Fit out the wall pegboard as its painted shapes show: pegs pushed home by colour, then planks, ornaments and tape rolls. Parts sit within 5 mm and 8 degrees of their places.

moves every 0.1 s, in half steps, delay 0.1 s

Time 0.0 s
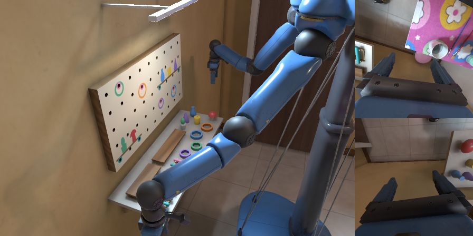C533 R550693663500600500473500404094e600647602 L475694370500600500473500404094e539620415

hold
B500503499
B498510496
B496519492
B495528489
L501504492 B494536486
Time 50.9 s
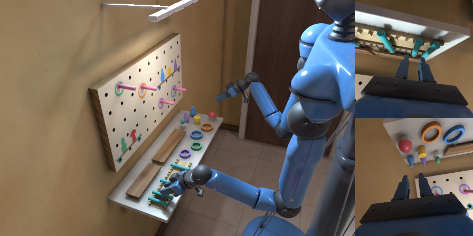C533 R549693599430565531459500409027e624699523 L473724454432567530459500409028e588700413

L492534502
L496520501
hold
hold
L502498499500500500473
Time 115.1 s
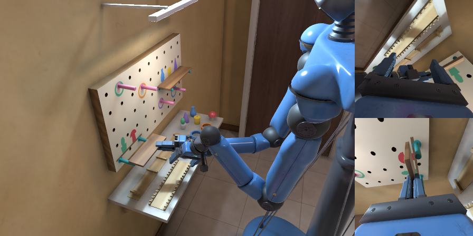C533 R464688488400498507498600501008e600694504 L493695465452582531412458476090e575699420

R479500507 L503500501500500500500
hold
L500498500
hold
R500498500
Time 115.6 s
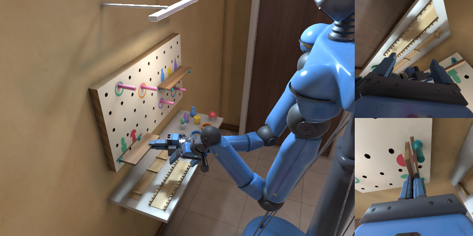C533 R458687489400500507500600500008e594692503 L493695465452582531413458475090e575699420

hold
R493500504
R478504511500498500500
R469510516500496500500
R473516513
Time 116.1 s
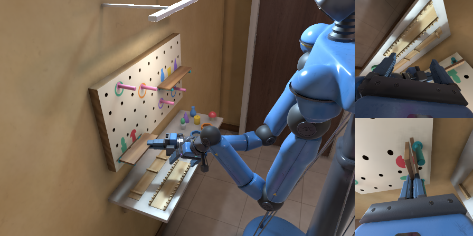C533 R455688491400500506500600500008e592691503 L493695465452582531413458475090e575699420

R483514507500498500500
R495508504
R500500500500500500518
hold
hold
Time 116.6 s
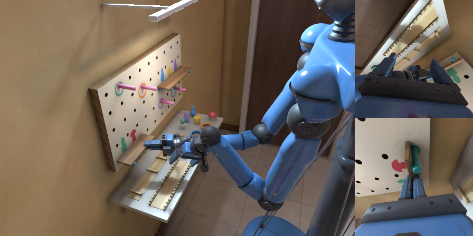C533 R452690492400500505500600500008e589689504 L493695465452582531413458475090e575699420

hold
hold
hold
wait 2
R528500502 L493500483506494500500
R557502507496502499503 L483498466513484500500
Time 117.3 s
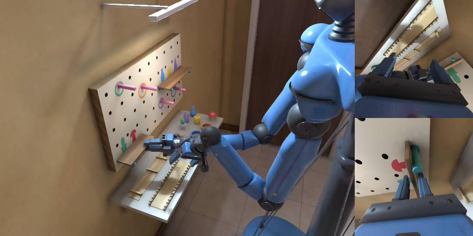C533 R452690492400500505500600500026e589689504 L493695465452582531413458474090e575699420

R579506523489506497500 L474496450518478498500
R585504542482510497506 L470496440521474500500
R579510563474514498500 L467498437523470499500
R568512577468516498504 L465498438523470499500
R564514583468518498500 L463498436523472499500
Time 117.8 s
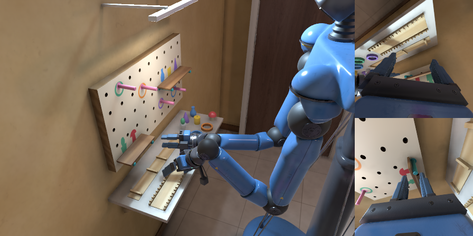C533 R473693503401504513502599483036e608697508 L485694450445576534422467447090e578700416

R563514585468518498503 L465500436523472499500
R562514583467518496500 L467500435524470497500
R561516581467518496503 L467498435524470497500
R561516581467518496500 L465496436523470499500
R561516581465518496504 L465496436521472500500
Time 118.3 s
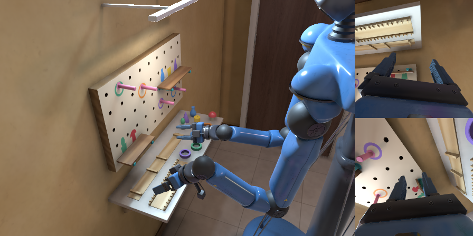C533 R490697525404514526500588453042e624700511 L475694432437570535439484422090e577700413

R561514581466518498500 L468498439521474500500
R561514581468518498503 L472498446518476498500
R561516581467518496500 L478498459515480500500
R563516581467518496504 L485498471510486499500
R563516579467518496500 L493500485
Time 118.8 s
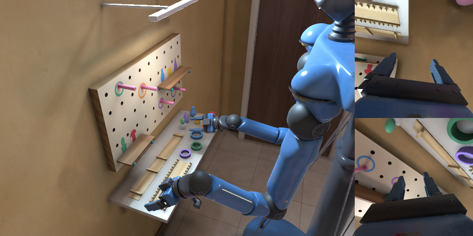C533 R507701548410527535493569428053e636700511 L468693418431564532458499409090e575699411

R563516579467518496503 L499500496
R563516579467518496500
R563516579467518496504
R563516579469518495500
R563516579469518495503
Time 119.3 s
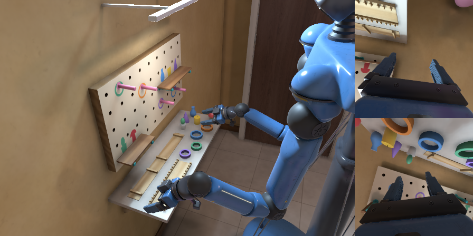C533 R525706569418542538482544412060e640700507 L467693416430564531459500409090e574699411

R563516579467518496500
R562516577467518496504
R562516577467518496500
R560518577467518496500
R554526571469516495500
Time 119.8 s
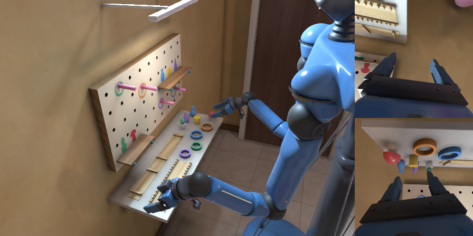C533 R542710591425556535468515407067e634700509 L467693416430564531459500409090e574699411

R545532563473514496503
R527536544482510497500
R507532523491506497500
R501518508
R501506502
